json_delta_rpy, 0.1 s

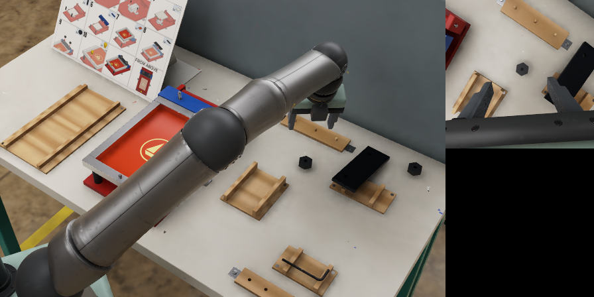R 665 214 158, 8 24 -97, 94 -35 -1, 79. Base. Camera 78 -660 1121, 27 65 -71, 92 -39 0

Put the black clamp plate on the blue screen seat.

{"arm": {"position": {"x": 22.7, "y": -14.1, "z": -6.3}, "rotation": {"roll": 0.7, "pitch": -0.2, "yaw": -8.0}}}
